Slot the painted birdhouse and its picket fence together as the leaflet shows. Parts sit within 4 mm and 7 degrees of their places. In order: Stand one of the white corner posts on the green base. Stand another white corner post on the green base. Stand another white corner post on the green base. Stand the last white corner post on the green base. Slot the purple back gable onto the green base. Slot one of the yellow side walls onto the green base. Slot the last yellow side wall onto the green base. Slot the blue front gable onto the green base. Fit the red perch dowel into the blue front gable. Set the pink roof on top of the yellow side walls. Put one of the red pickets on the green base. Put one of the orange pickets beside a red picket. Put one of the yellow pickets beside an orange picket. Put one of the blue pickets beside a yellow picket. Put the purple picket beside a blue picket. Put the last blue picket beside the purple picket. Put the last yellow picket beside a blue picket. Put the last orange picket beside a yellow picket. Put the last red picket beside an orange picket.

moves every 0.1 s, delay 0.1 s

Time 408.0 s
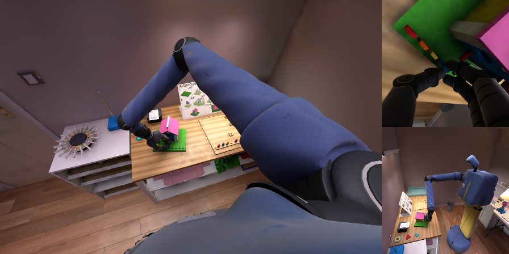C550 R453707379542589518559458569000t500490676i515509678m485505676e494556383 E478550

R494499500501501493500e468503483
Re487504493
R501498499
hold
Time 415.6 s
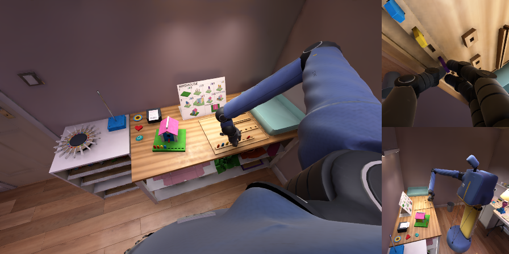C550 R581710394546584528522458588000t500490677i515511679m485508678e615557377 E478550

Rt500508496i500493496m500497498
R500495499i500494497
R500484499i500493497
R494473498
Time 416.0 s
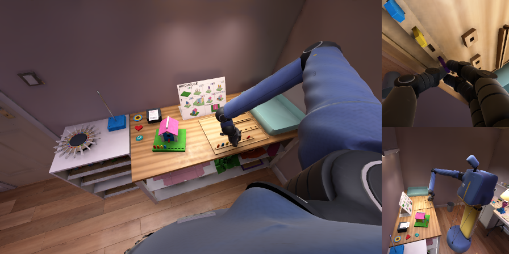C550 R581709394546584528522458588000t500492676i515510678m485506676e615556377 E478550

R479468496500501501500i500492497
R462471494500502502500
R448478493499503503500
R440484491499505504500e457494521
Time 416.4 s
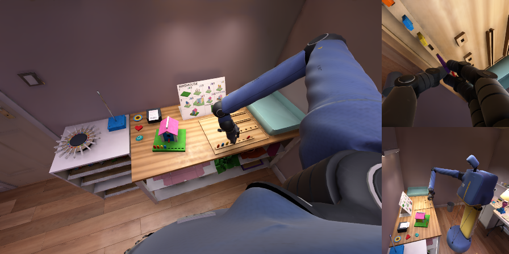C550 R573698393544585528524459588000t500492676i515511678m485506676e613551379 E478550

R438487491499506504500e454496520
R438488491499505505500e458498517
R439489491499505506500e460498514
R439490491500506506500
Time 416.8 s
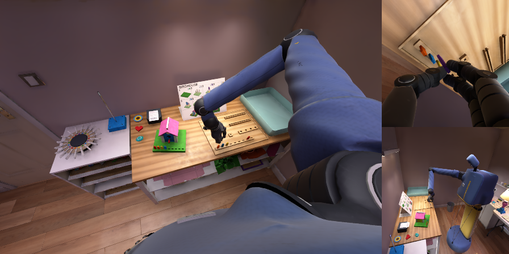C550 R547694389540588524533462586000t500492676i515511678m485506676e594550387 E478550

R438490491500506506500
R437493490500505506500
R436496490500505506500
R438498491500505506500e460505507
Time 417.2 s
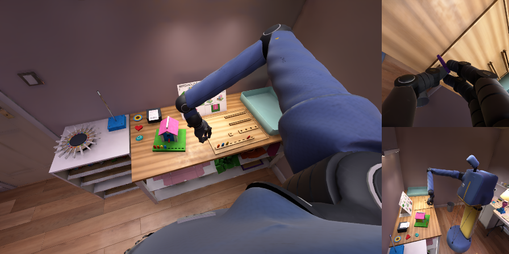C550 R520689386534592521543465583000t500492676i515511678m485506676e574549392 E478550

R439499491500505506500e453496505
R440500491500506506500e449489503
R439501491501506506500e452497501
R439504491501505506500e456503499
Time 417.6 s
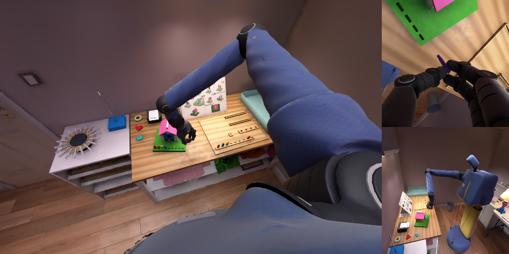C550 R493689382528594518553469579000t500492676i515511678m485506676e552547394 E478550

R441510491501505507500e452499497
R447516492501505506500
R461522494501503505500e471515497
R478528495500501503500
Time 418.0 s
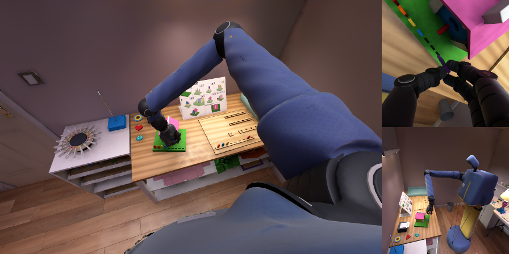C550 R468694379522596517562472574000t500492676i515511678m485506676e531548393 E478550

R491521499
R498514500
R500507499
hold
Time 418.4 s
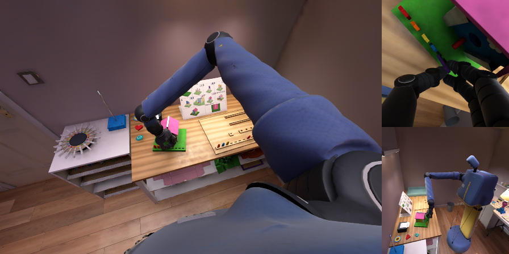C550 R462703378520596517563474573000t500492676i515511678m485506676e526554392 E478550

hold
R500499499
R499501500502501500500
R498504501503501499500
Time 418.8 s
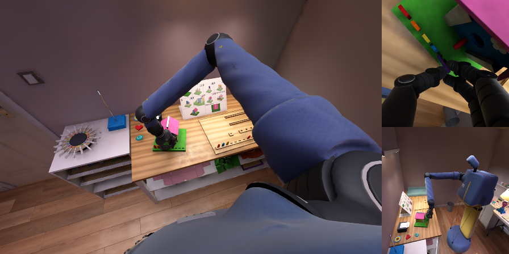C550 R462704378520596517563474573000t500492676i515511678m485506676e526555392 E478550

R499504500
R499502499
R500501499
R500502499
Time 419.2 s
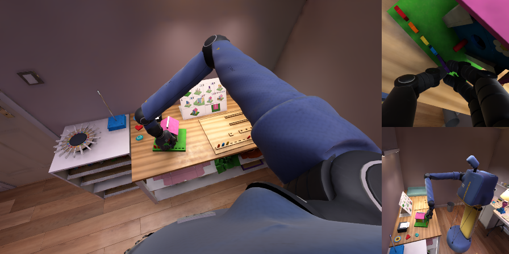C550 R461705379521596519563472572000t500492676i515511678m485506676e524556392 E478550

R499501499500500498500
R498500499500500495500
R495500499501501491500
R494500499501501487500e456503488
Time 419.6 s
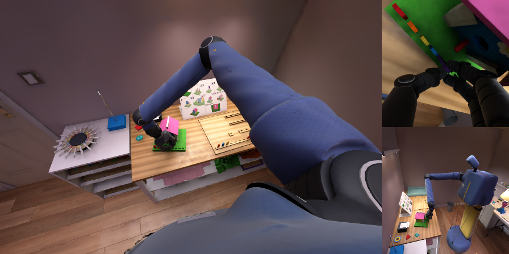C550 R461706379525595519562469572000t500492676i515511678m485506676e520557391 E478550

R492499499500501485500e445500483
R491499499500501485500e440497479
R492501499500501486500e440497476
R493500500501501488500e447498476
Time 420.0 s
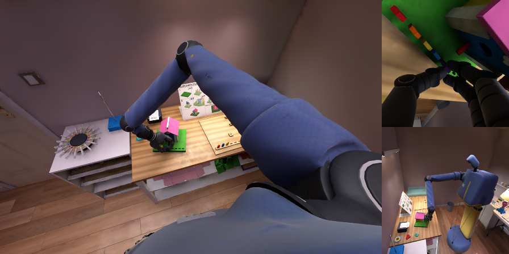C550 R459708379545588518555457571000t500492676i515511678m485506676e499558385 E478550

R495499500501501493500e468499484
hold
hold
hold
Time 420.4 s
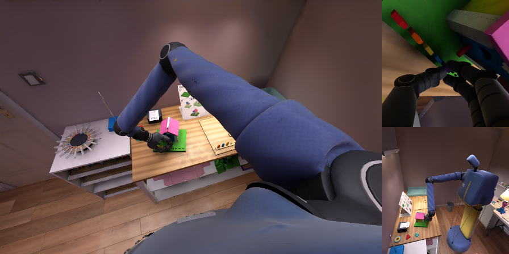C550 R458709379552583518552452570000t500492676i515511678m485506676e485557378 E478550

R500502498t500505498i500491496
R499506498t500504498i500493497
R499505499501500500500t500501500i500498500m500499500
Rt500499500i500501500m500501500
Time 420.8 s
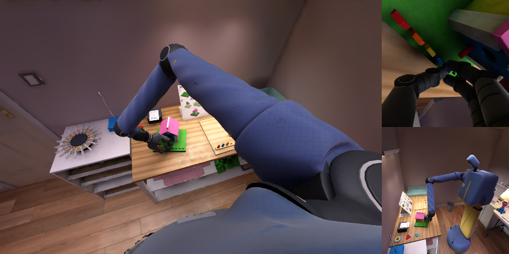C550 R458711379552583518552452570000t500492676i515510678m485506676e484559378 E478550

Rt500498500i500502500m500503500
Rt500497500i500503500m500504500
Rt500496500i500504500m500505500
Rt500492500i500506500m500507501
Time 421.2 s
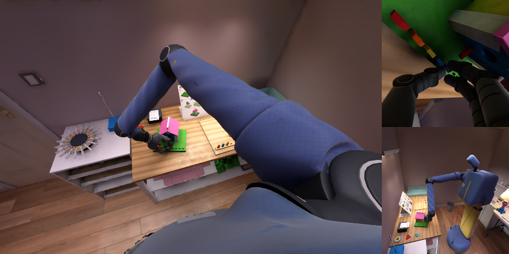C550 R458711379552583519552451570000t500489676i515513679m485509676e484559378 E478550

Ri500504499m500506501
Ri500501499m500505501
Rm500503501
hold
hold
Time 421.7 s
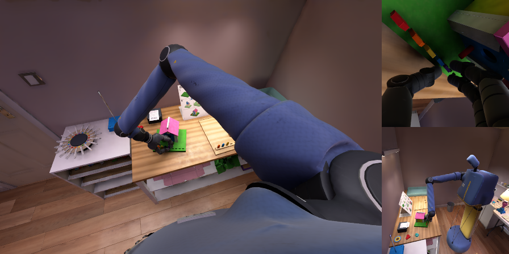C550 R458711379552583519552451570012t500482676i515517678m485516678e484559378 E478550

R499486498e494486498
R502475496e492470498
R516470493
R533474489499498500500
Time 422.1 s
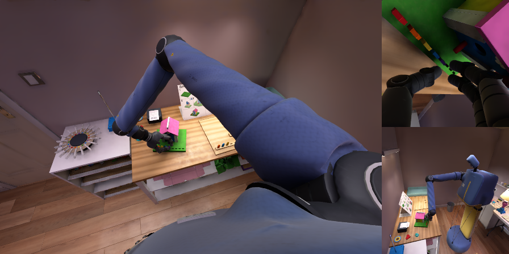C550 R459704378552583519552451570012t500482676i515517678m485516678e482551377 E478550

R548483487498496500500
R557493484498495499500e532489514
R557497484498495499500e534495514
R552497486498495499500e539503515
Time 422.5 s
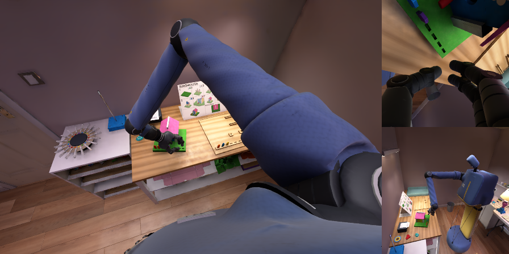C550 R480698373551584521547453574012t500482676i515517678m485516678e495542383 E478550

R554497488498494499500e540502514
R559498491498494499500e539496512
R561497498498494499500e542493511
R561497504498493499500
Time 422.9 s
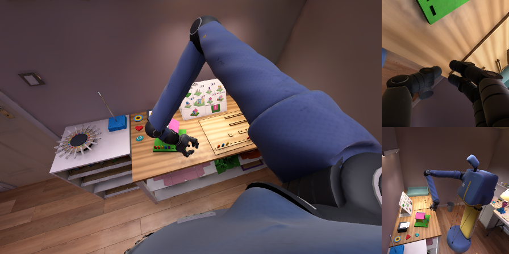C550 R504698369549584523540454580012t500482676i515517678m485516678e512541389 E478550

R561496509498493499500
R559496514498494499500e567501509
R556497518498494499500e578507507
R553497520499494499500e581508503
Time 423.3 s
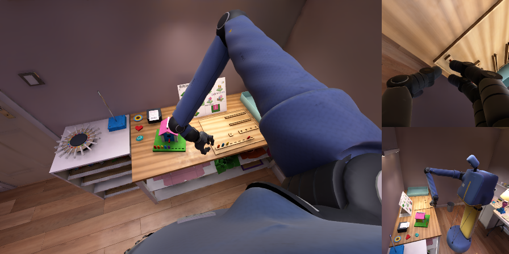C550 R531697374548584526531457584012t500482676i515517678m485516678e536538393 E478550

R550498520499494499500e579508498
R548503519499495499500e573510494
R540508516500496499500e558512493
R524513509e534516495
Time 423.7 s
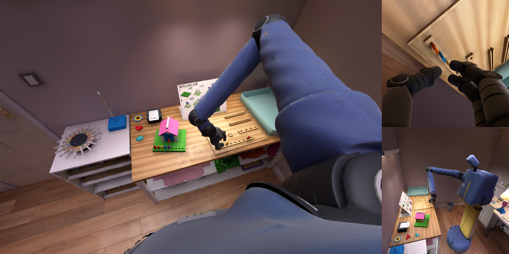C550 R552699383546584527524458588012t500482676i515517678m485516678e569542393 E478550

R510514504
R502508500
hold
R499499498500500500500
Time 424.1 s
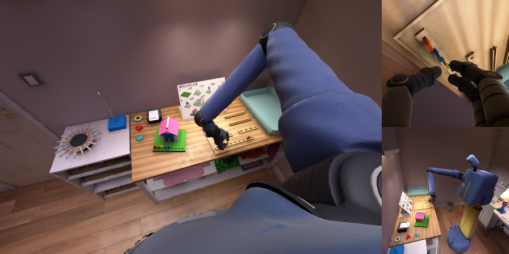C550 R556703385546584528523458588013t500482676i515517678m485516678e577546391 E478550

hold
hold
R498506499500499500500
R497513500e516525497
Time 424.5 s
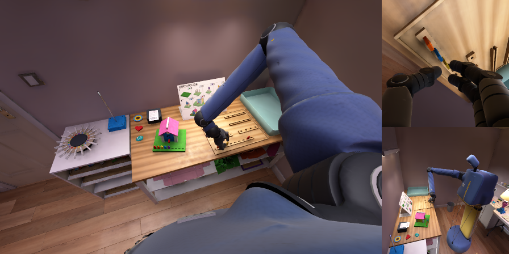C550 R556704385546584528522458588013t500482676i515517678m485516678e577546391 E478550

R498516499e519528497
R501515498
R499508499
R498501499
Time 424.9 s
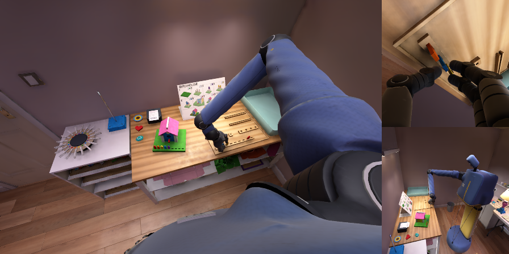C550 R556711385546584528522458588013t500482676i515517678m485516678e580555391 E478550

hold
Rt500504500i500497500m500496500
Ri500496500m500495500
Rt500504500
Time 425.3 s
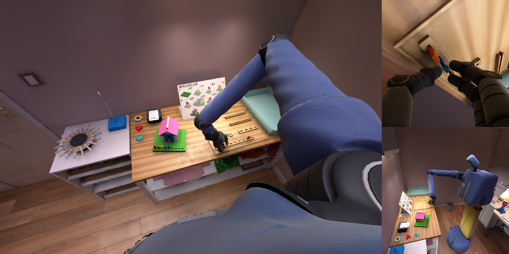C550 R556711386546584529522458588010t500483676i515516678m485515678e580556391 E478550

Rt500504500i500496500m500495500
Rt500504500i500496500m500495500
Rt500504500i500496500m500495500
Rt500504500i500496500
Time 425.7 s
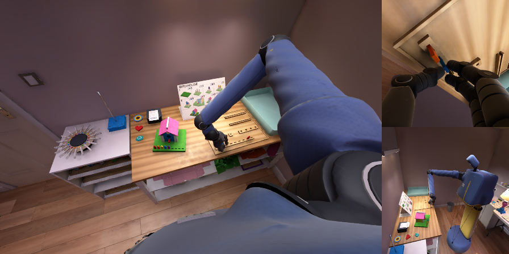C550 R556711386546584529522458588000t500488676i515511678m485509678e580556391 E478550

Rt500501500i500499500m500499500
Rt500503499i500498499m500498499
Rt500505497i500496498m500496498
Rt500506496i500494497
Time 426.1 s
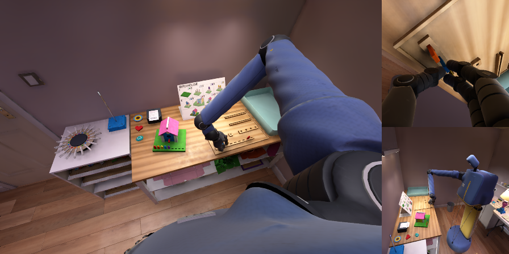C550 R556711386546584529522458588000t500489677i515511678m485506678e580556391 E478550

R500497499t500506497
R500487498t500506498i500494498m500496499
R498475498
R492463498500501501500i500494498
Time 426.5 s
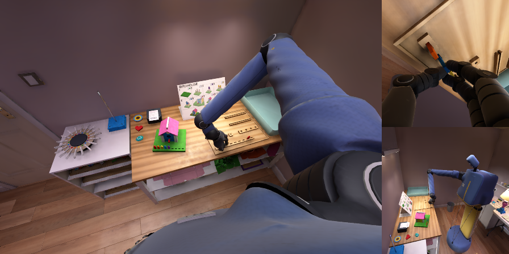C550 R556707385546584529522458588000t500491676i515510678m485504677e581554390 E478550

R483458497499503502500
R466465497499505505500e497476500
R450477496499508508500e484483503
R441491495499508508500e475497505
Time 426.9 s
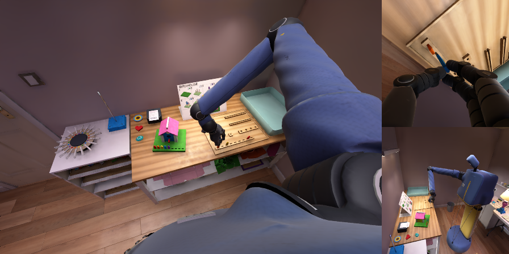C550 R545692385542587526529460587000t500491676i515510678m485504677e582543390 E478550

R439500495500508507500e469506507
R440506493500507507500e466510506
R439505494500506508500
R440508493500506508500
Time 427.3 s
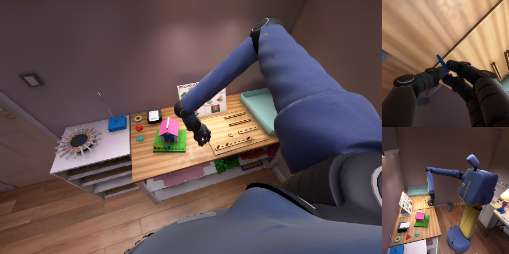C550 R519694382535591521543465583000t500491676i515510678m485504677e567543393 E478550

R440506494501507508500
R440507494501507507500
R440507494501506507500e465513500
R440506494502506507500e466512500
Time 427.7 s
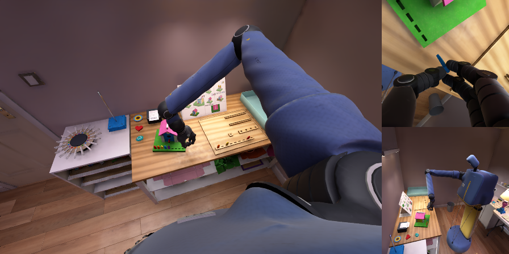C550 R493697380527595518555469578000t500491676i515510678m485504677e551549394 E478550

R444507494502505507500e467512498
R455509495501503505500e474513498
R467511496501502503500
R482512497
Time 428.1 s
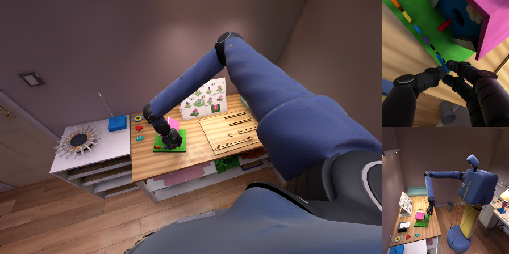C550 R471701378521596518562472573000t500491676i515510678m485504677e536554394 E478550

R494511499
R500506500500500501500
R501502499
hold
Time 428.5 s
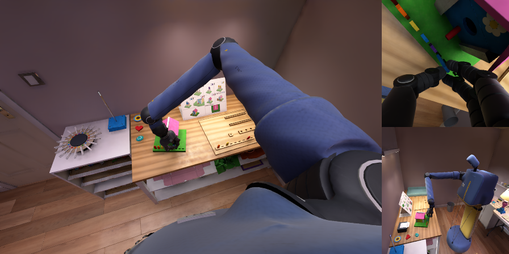C550 R468706378520596518563473573000t500491676i515510678m485504677e532559393 E478550

hold
R498500500i500493497
R498502501501501500500
R499502500
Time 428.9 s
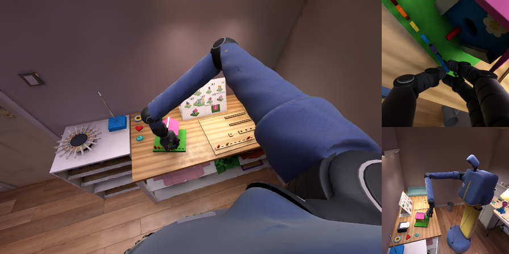C550 R468706379520596518563473573000t500491676i515510678m485504677e532559393 E478550

R500502499
R500501499
R499501499
R498501499500500498500
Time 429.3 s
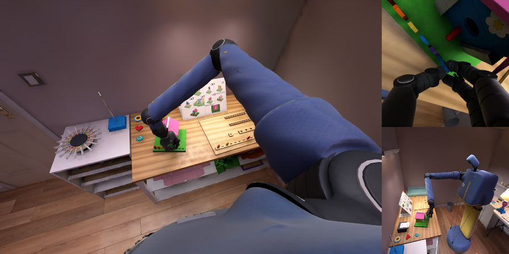C550 R468707379520596519564473572000t500491676i515510678m485504677e532560393 E478550

R498501499500500495500
R496500499500501491500
R493499499500501487500e449495490
R492499499501501485500e436490485
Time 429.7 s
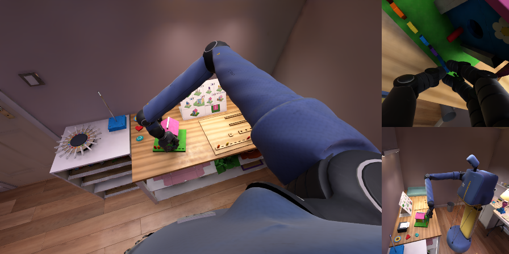C550 R467708379529594518561467572000t500491676i515510678m485504677e524561392 E478550

R491499500501501485500e434493481
R492500499500501486500e440494479
R493499500500501488500e447496479
R495498500501500493500e468499486
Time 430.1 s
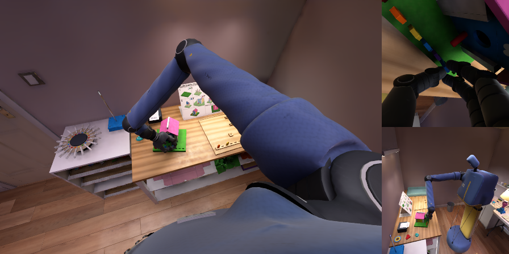C550 R465708379548586517554455571000t500491676i515510678m485504677e498557385 E478550

Re487502494
hold
hold
hold
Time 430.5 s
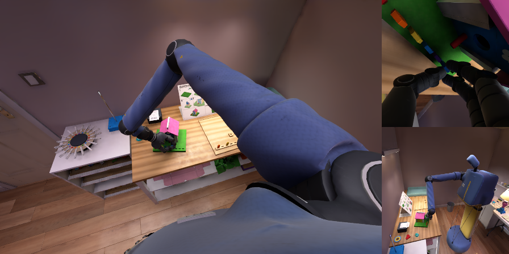C550 R464708379552584518552452571000t500491676i515510678m485504677e490556381 E478550

hold
hold
hold
hold
hold
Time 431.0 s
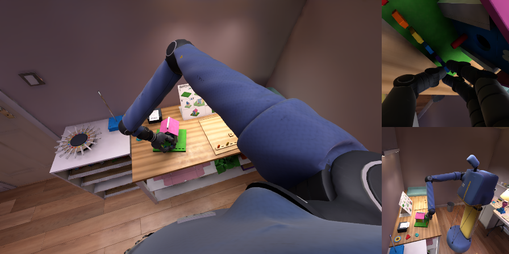C550 R464708379552584518552452571000t500491676i515510678m485504677e490556381 E478550

hold
hold
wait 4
R500500498501502500500
R499501498502503500500
